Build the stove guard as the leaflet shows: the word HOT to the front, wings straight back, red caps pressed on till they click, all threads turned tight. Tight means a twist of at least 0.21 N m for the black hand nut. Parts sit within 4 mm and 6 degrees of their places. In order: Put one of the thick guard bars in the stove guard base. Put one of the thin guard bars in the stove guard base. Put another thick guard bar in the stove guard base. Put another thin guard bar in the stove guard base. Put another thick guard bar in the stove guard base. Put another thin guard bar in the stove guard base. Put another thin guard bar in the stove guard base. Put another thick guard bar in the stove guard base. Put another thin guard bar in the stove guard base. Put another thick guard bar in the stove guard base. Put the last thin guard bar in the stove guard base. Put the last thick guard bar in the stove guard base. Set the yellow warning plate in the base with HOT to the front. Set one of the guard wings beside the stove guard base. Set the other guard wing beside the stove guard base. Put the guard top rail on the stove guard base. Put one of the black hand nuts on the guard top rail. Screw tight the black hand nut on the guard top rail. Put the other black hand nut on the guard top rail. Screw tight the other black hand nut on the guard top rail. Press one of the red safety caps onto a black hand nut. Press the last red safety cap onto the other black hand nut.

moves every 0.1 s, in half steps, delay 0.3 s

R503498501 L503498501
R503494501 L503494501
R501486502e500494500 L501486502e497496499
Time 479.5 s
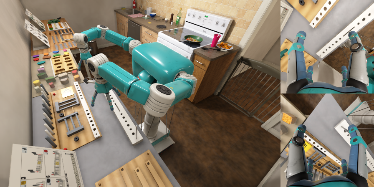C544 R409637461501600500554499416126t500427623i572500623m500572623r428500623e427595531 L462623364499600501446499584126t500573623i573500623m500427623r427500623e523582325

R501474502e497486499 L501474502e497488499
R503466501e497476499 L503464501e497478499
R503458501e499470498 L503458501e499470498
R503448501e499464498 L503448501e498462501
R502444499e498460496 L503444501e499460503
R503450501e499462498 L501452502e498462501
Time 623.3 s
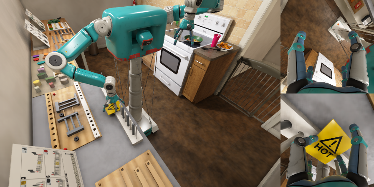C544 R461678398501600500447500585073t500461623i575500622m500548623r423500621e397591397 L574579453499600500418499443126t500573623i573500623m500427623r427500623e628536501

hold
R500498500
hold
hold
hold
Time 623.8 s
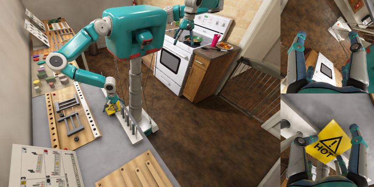C544 R461679398500600501447500585073t500461623i575500622m500548623r423500621e397592397 L574579453499600500418499443126t500573623i573500623m500427623r427500623e628536501

R498498501t500514497i501500499m500478497
Rt500505499i508500496m500487499r494500497
R498498501500500500500t500491500i514500492m500501500r486500491
Rt500483500i518500489m500508500r486500491
Rt500482500m500511500r490500493
Ri509500493m500511499r492500493
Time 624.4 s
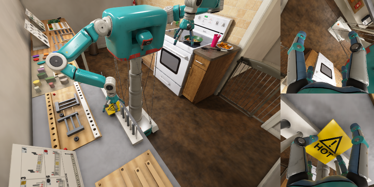C544 R461679398501600501447500585073t500461623i577500621m500547623r421500621e397592397 L574579453499600500418499443126t500573623i573500623m500427623r427500623e628536501

Rt500497499m500505499
Rm500501500
Rm500499500r498500498
Rr498500498
R495496498r498500498
R484494494r496500496
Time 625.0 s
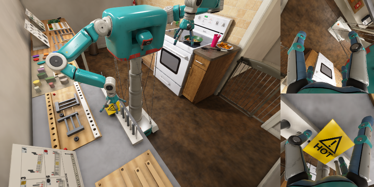C544 R461679398501600501447500585100t500444623i595500610m500557623r407500612e397592397 L574579453499600500418499443126t500573623i573500623m500427623r427500623e628536501

R472494486
R464496480502500499500
R461500479
R472512484
R486518493
R495510498
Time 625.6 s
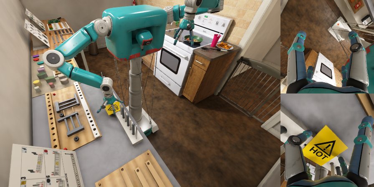C544 R457678396500600501447500585099t500443623i595500610m500556623r408500612e394587398 L574579453499600500418499443126t500573623i573500623m500427623r427500623e628536501

hold
hold
Rt500505500m500494500
hold
Rm500494500
Rt500502500m500494500
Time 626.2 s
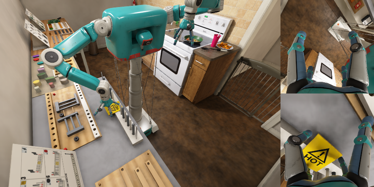C544 R452681393501600501447499585099t500443623i595500610m500556623r408500612e392587399 L574579453499600500418499443126t500573623i573500623m500427623r427500623e628536501

Rt500502500m500494500
Rm500499500
Ri501500499m500495500r496500497
Rt500506501i499500501m500490500r498500499
Rt500509500i496500503m500484499r502500502
R498498501i494500505r506500505
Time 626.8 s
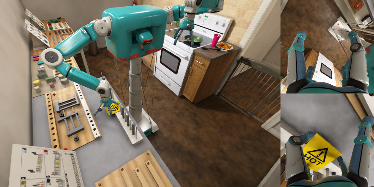C544 R452681393501600501447499585088t500448623i595500610m500549623r408500612e392587399 L574579453499600500418499443126t500573623i573500623m500427623r427500623e628536501

Rt500511499i494500504m500484498r507500505
Ri495500504r506500504
Ri494500504r504500503
Rt500511500i494500504r506500504
Ri496500502
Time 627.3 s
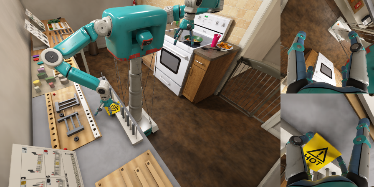C544 R452681392501600501447499585085t500449623i591500613m500547623r409500614e392587399 L574579453499600500418499443126t500573623i573500623m500427623r427500623e628536501

Ri497500502r504500503
Ri497500501r504500503
R501494502t500509500i497500502m500487499
R503478503t500507500m500489499r503500502
R506462504t500506500i498500501m500490500r501500501
R509450507i501500499m500492500r499500499
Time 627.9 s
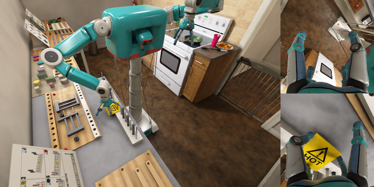C544 R452681392501600501447499585085t500449623i582500619m500547623r413500616e392586399 L574579453499600500418499443126t500573623i573500623m500427623r427500623e628536501

R513446510t500505500i502500498r497500498
R515444509m500492500r497500498
R517444510m500493500
R523448514i502500499r498500498
R527452517i503500499r498500498
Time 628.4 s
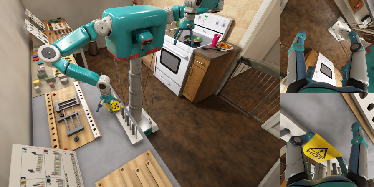C544 R454671394501600501447499585086t500449623i580500620m500548623r415500617e391581398 L574579453499600500418499443126t500573623i573500623m500427623r427500623e628536501

R532454519t500504500i503500499
R532458519i502500499
R527464517e518500486
R519474514i502500498r495500497e517500489
R510486509i501500499e510502494
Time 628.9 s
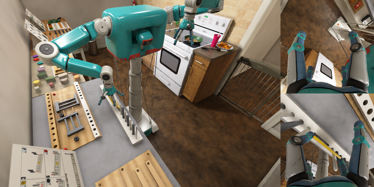C544 R461658398501600501447499585086t500449623i584500618m500548623r414500617e393578395 L574579453499600500418499443126t500573623i573500623m500427623r427500623e628536501

Re504502498
hold
hold
Rt500506500i501500499m500491499r501500500
Rt500512500i499500500m500483498r501500501
